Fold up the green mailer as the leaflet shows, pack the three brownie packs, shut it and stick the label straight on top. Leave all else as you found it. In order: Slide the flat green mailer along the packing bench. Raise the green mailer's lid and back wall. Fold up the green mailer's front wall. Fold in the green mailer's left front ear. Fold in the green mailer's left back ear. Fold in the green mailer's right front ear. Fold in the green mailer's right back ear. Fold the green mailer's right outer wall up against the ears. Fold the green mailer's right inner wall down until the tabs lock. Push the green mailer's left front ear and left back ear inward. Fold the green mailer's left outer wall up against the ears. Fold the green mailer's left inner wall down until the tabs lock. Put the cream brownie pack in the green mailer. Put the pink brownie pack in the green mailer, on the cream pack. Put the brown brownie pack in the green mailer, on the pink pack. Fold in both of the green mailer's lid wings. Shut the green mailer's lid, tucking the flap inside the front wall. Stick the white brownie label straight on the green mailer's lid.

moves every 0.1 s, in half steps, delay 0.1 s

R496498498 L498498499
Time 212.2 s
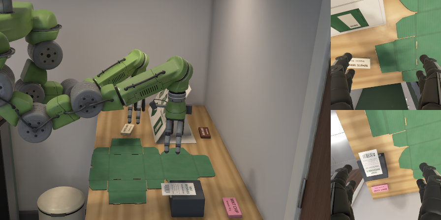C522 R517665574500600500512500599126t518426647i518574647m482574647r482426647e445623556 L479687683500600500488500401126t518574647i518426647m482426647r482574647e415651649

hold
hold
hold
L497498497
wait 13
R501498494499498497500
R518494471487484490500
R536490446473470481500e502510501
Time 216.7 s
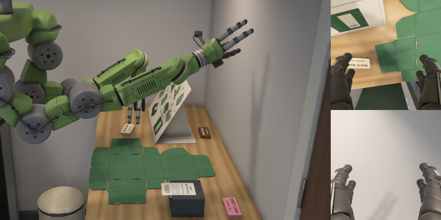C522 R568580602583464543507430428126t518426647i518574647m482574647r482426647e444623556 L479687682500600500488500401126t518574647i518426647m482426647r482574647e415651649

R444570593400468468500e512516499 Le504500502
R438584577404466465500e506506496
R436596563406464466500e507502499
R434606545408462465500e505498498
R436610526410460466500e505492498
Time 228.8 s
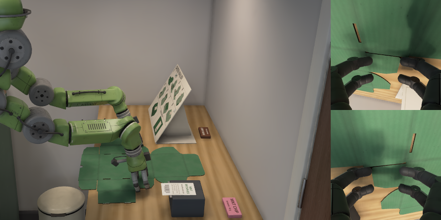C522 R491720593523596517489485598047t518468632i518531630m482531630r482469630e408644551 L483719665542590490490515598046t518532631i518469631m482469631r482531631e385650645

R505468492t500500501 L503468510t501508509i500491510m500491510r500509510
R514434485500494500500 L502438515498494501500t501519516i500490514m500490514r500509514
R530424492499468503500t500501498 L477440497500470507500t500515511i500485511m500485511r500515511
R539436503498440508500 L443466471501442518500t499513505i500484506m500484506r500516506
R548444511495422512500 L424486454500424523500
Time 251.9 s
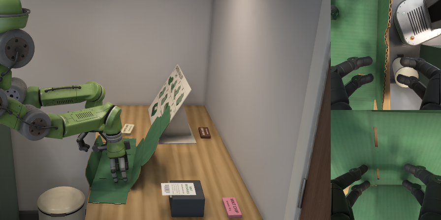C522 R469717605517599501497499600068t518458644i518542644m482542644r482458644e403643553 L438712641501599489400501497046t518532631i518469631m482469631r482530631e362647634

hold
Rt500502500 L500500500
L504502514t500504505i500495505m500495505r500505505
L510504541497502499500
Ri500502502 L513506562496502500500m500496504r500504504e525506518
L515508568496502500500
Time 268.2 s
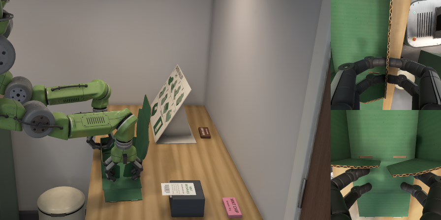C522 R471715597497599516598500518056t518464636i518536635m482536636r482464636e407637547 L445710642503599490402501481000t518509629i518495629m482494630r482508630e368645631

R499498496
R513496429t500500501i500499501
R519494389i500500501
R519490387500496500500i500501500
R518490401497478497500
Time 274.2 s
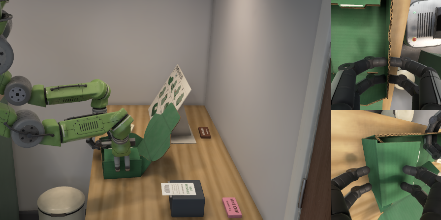C522 R469704608498587550485450585058t518464637i518538635m482536636r482464636e401643542 L444710642503599490402501481000t519509629i518495629m482494629r482509630e367645631

Ri500501503
hold
Ri500499502 Li500520483m500519484r500479486
Lt500498502i500513492m500513492r500487495
Ri500498501 Lt500527515i500486514m500486514r500513514
Lt500559514i500442518m500442518r500555517
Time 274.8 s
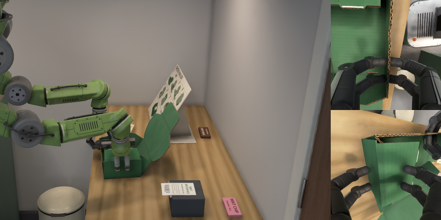C522 R469704608498587550485450585059t518464637i518539637m482536636r482464636e401643542 L444710642503599490402501481000t519510630i518495629m482494630r482509630e367645631

Ri500497500 Lt499578497i500413504m500414504r500581502
Lt499558486i500427489m500428489r500569488
Ri500496500 Lt500531485i500460484m500461484r500539484
R497506497 Li500479487m500479487r500521487
Ri500496500 Lt500506495i500489492m500489492
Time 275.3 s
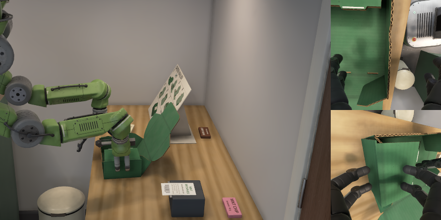C522 R469704608498587550485450585058t518464637i518539636m482536636r482464636e401643542 L445710642503599490402501481126t518595632i518409636m482409637r482591636e368644631

Ri500495500 Lm500494495
hold
Ri500495501
Ri500495501
Ri500494501
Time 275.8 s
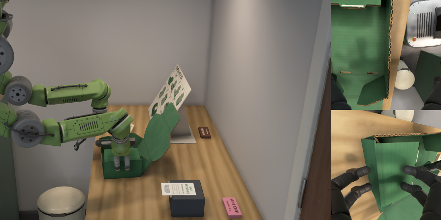C522 R469704608498587550485450585058t518464637i518538636m482536636r482464636e401643542 L445710642503599490402501481126t518600627i518398629m482399629r482602629e368644631

Re500500500 L498470507497500500500e500498503
L494424518492500499500
Ri500494500 L492412541483500499500
L490436569475500498500
Ri500494500 L491470594468500496500
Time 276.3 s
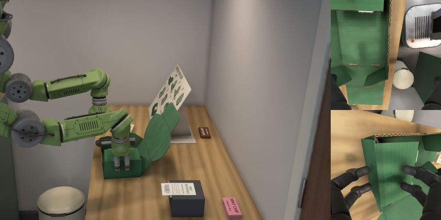C522 R469704608498586550485450585057t518464637i518537637m482536636r482464636e401643542 L444698646504599484402501481126t518600627i518398629m482399629r482602629e368641632

Ri500493500 L492494614464500494500
L498512615465500493500
L508520606466500494500
L528536579469500495500
L551552551475500495500
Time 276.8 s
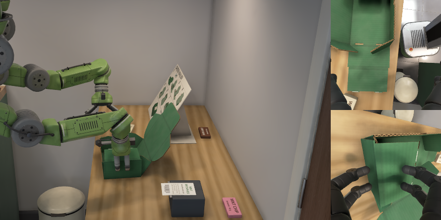C522 R469704608498587550485450585057t518464637i518537636m482536636r482464636e401643542 L443697672508588453402499481126t518600627i518398629m482399629r482602629e380636651

Ri500494499 L562562524481500496500
L563566494485498494500
Ri500494500 L554566465490498495500
L537558435
L521542419
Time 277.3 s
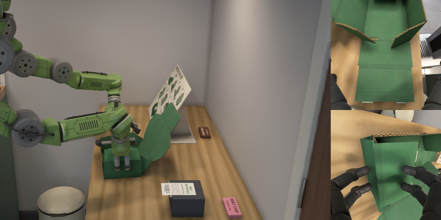C522 R469704609498587550485450585056t518464637i518536635m482536636r482464636e401643542 L458712676511576436402499482126t518600627i518398629m482399629r482602629e398634668

L512526422
L511510436
L510504444
L508502454
L504502473
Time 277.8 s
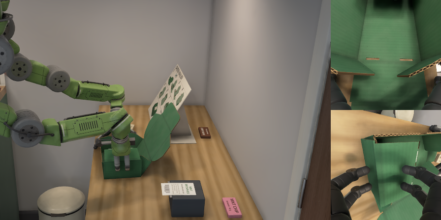C522 R469704608498587550485450585057t518464637i518537636m482536636r482464636e401643542 L462718659512577437402500481126t518600627i518398629m482399629r482602629e396640658

hold
hold
Ri500497501 L496500498t500498502i500502501m500502501r500498501
L495498497t500492507i500509505m500508505r500491505
Ri500498501 L493498495t500488511i500513509m500513509r500487508
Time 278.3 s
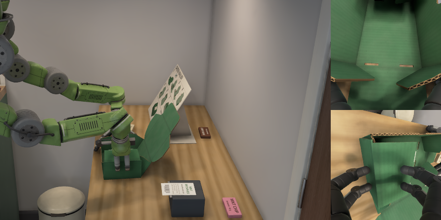C522 R469704608498587550485450585054t518464637i518534635m482536636r482464636e401643542 L463718656513577437402500481126t518600628i518398629m482400630r482602629e395641656

Ri500499502 L492498496t500488509i500499499m500513508r500488507
L492496496t500499500m500510507r500489508
Ri500500501 L493496495497502500500t500502498m500508505r500494504
Rt500500499i500501501 L493496495r500494504
L493494495497500500500t500495503i500506505m500510505r500491505
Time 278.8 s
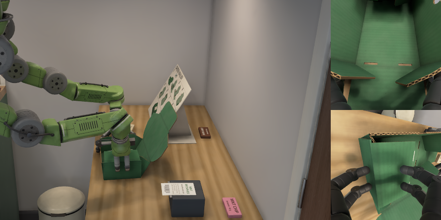C522 R469704608498587550485451586053t518464637i518533636m482536636r482464636e401643542 L462718656512576436402500481126t518592635i518401631m482412639r482587639e394641655

Ri500502501 L493492495496500498500t500484508i500522512m500527509r500474509
L493490495495502497500t500474511i500538518m500543510r500457510
Ri500502501 L492492496494502500500t500474509i500541516m500545507r500455507
L493494495494502500500t500476508i500538511m500539506r500459506
Rt500501501i500501501 L495494494494502500500t500482507i500527507m500532506r500471505
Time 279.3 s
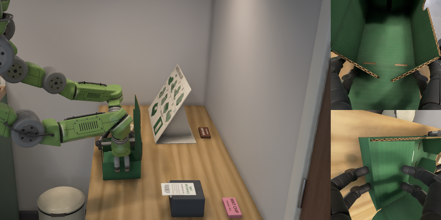C522 R469704608498587549485451586057t518463635i518535636m482536636r482463636e401643542 L461715656513574434402500480126t518576643i518421642m482431646r482566647e393641656

Ri500501501 L495490494494502500500t500490505i500516506m500521506r500483505
Rt500502501i500501501r500502501 L495492494494502500500t500494502i500509503m500513504r500491503
L498496494t501497501i500505502m500508503r500497501
Rt500503500i500501500 Lt501499501i500502501m500504502r500502500
Lt501501500i500501500m500501500r500505499
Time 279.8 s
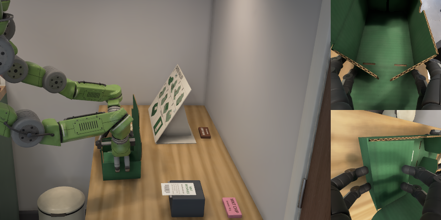C522 R469704607498587549485452586058t518462636i518537637m482536636r482463636e401643542 L460714655513571431402499480126t518577644i518419641m482431648r482565649e393640656

Rr500502500 Lt500501499i500499499m500498499r500506498
Rt500503501i500499500 Lt500501499i500499499m500495498
Ri500498499 Lt500499501i500501501m500500499r500500499
Lt500495504i500504504m500504500r500496500
Ri500497499 Lt500495503i500504503r500497500
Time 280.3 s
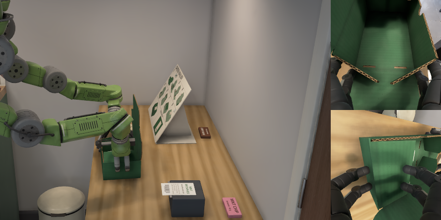C522 R469704608499587549485452586058t518464637i518538637m482536636r482464637e401643542 L460714655513571431402500481126t518580643i518417640m482429647r482570647e393640657

R499504498497500500500t501501499r500499499 L499498498m500501500
R500508500485500497500 Li500503502r500501500
R502516499469500495500i500497500r500499500
R501520502457500492500
R500520503450500490500i500498500
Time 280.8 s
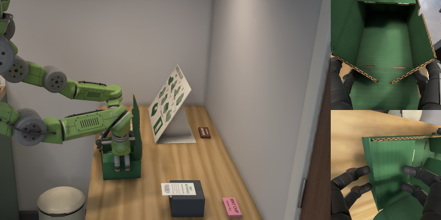C522 R469706608500592539484461591055t519465636i518536636m482536636r482464636e402642544 L460714655513571430402500481126t518578644i518415641m482432647r482568648e394640657

R498522501450500490500t499499500 Li500504502
R499526498457500492500
R499518496472500495500
R499506496i500500501
hold
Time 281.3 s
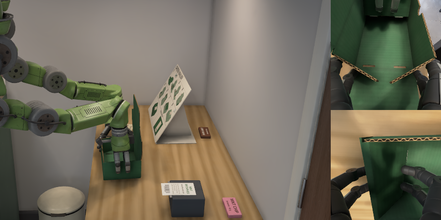C522 R469712607506600502482499598055t518465636i518535636m482536636r482463636e408640555 L460714655513571431402500481126t518578644i518416641m482432647r482568648e393640657

Lr500500499
R499500498t500501498m500497497r500503497
R499504498t500507495i500500499m500492495r500508494 Lm500499500
R499506496t500511495i500500499m500488496r500512495 Lr500501500
R500506494t500509497i500501500m500489498r500511497
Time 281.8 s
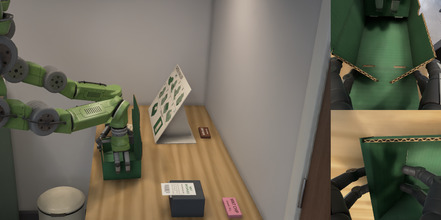C522 R469713607506600501482500598053t518467633i518536636m482533633r482467633e408640555 L460714655513571431402500481126t518578644i518416641m482432647r482568647e393640657

R500506494t500497503i500495499m500498499r500500499
R499506496t500502502i500482495m500489495r500509496
R499508496t500511498i500472489m500480490r500519491
R499510493t500512496i500478491m500482492r500518492
R499510496t500512493i500481488m500482492r500523490
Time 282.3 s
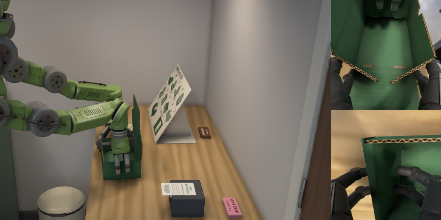C522 R470714606507600501482500598030t518475633i518521631m482519627r482477629e408640555 L460714655513571431402500481126t518578644i518416641m482431647r482569647e393640657

R499510496t500513491i500487492m500486495r500522491
R499514493r500522490
R499514493t500512492i500487493m500485495r500523490
R498516491i500486492m500484494r500523489
R499518490t501512492i500485492
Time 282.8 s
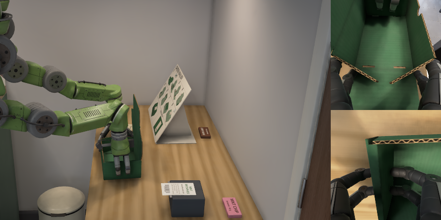C522 R470715605508600502482499598018t518481630i518515628m482514625r482481627e408641554 L459714655513571430402500481126t518578645i518415641m482431647r482569647e394640657

R498520488m500483493r500523488
R498522488i500483490r500522489
R497524487
hold
R497520490i500486492m500485495
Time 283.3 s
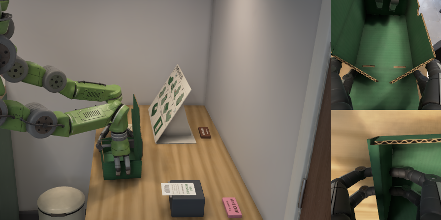C522 R470715604508600502482499598014t519483628i518513626m482513623r482483626e407641553 L459714655513571430402500481126t518578645i518415641m482431647r482569647e394640657

Rt499506497i500492497m500489497r500516494
Rm500489497
Ri500492497r500515494
Rt500504497i500494497m500491496r500513494
R500500497500500500500t500502498i500495498m500493497r500511495
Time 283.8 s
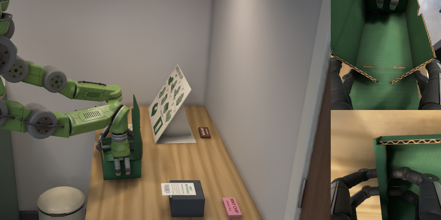C522 R470716603508600501482500598006t518487627i518509624m482509624r482487625e407641553 L460714655513571430402500481126t518578645i518415641m482431647r482569647e394640657

hold
Rm500492497
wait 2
R499498498500500500500
Rm500492496
Rr500512495
hold
Rt500502499i500496498m500494497r500509496
Rt500501500i500498499m500497499r500504498
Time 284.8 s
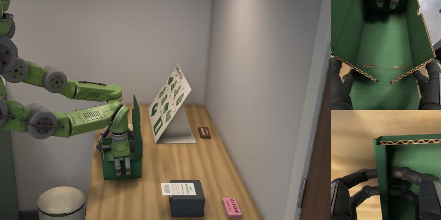C522 R471716603508600501483500598006t518487626i518509625m482509625r482487626e407641553 L460714655513571431402500481126t518578645i518415641m482431647r482569647e393640657

Rt500499500i500500499m500500499r500499500
Rt500499500i500501500m500501500
Rt500498500i500502500m500502500r500498500
Ri500502500m500502500r500498500
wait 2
R497500497t500498501i500503502m500503502r500499501
R497508497t500498503i500505504m500505504r500499503
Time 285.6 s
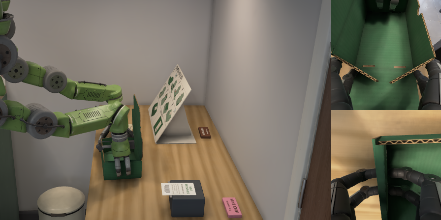C522 R471716603508600501483500598011t518484627i518511625m482512625r482484627e407641553 L460714655513571431402500481126t518578645i518415641m482431647r482569647e393640657

R495510497500500503500t500498503i500506504m500505504r500498503
R496482498i500505503m500504503r500498502
R497440500500500500500i500503502m500503502
R497414500500500497500r500499501
R496410501500500497500i500501501r500499501
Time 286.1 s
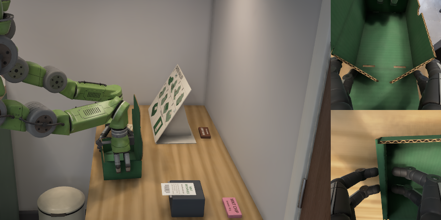C522 R470709603508600501483500598021t518482630i518518630m482518630r482482630e407640553 L460714655513571430402500481126t518578645i518415641m482431647r482569647e393640657

R496440519
R493478538t501499500
R494508534
R497518518
R497520505
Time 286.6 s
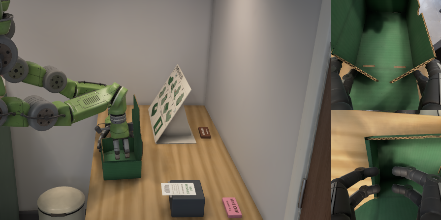C522 R469701609508600501483500598022t519481630i518519631m482518630r482481630e407636555 L460714655513571431402500481126t518578645i518415641m482431647r482569647e393640657

R497514500
R497512497
R497516497t500500501
hold
Rt499500503
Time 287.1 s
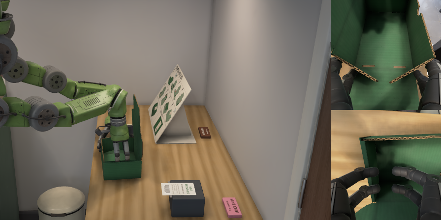C522 R469703610509600501482501598021t519481628i518519631m482518630r482481630e408636556 L460714655513571431402500481126t518577645i518415641m482431647r482569647e393640657

R497514497
Rt499499504
R499512496t500501503i500498500m500498500r500502500
R499498496t500504502i500495500m500496500r500505500
R498484494m500496500
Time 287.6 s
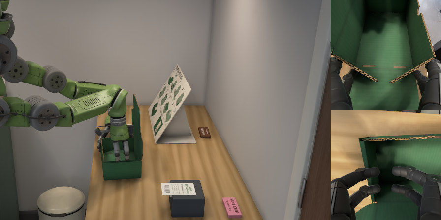C522 R469703610508600500483501598019t518483630i518518631m482517630r482482631e408636557 L460714655513571431402500481126t518577645i518415641m482431647r482569647e394640657

R498482491t500504500i500495500m500496500r500505500
R500488487t500503500i500495500m500496500r500505500
R501494483t500503500i500495500m500496500r500505500
R500498482t500503500i500495500m500496500r500505500
R501500483t500504500i500495500m500496500r500505500
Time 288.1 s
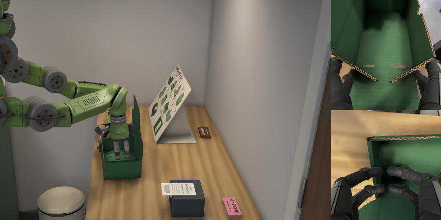C522 R469701608509600501482500598006t518488631i518510631m482511630r482490631e407636555 L460714655513571431402500481126t518577645i518415641m482431647r482569647e393640657

R503500485t500504500i500495500m500496500r500505500
R501504489t500504500i500496500m500495500r500504500
R498510494t500504500
R499514498t500502498i500496497m500497498r500504497
R499514498t500502498i500495497m500496498r500505497
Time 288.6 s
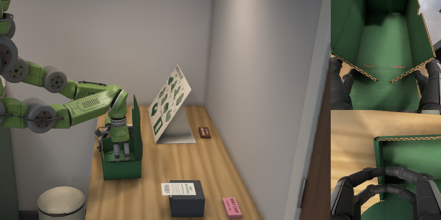C522 R470702605508600501483500598000t518494631i518506632m482507631r482494631e406637553 L460714655513571431402500481126t518577645i518415641m482431647r482569647e393640657

R499516498t500507496i500487492m500489493r500513492
R497520497t500512492i500480485m500481486r500520485
R497520497t500515490i500476480m500476481r500524480
Rt500514491i500477482m500477481
Rt500513491r500523480
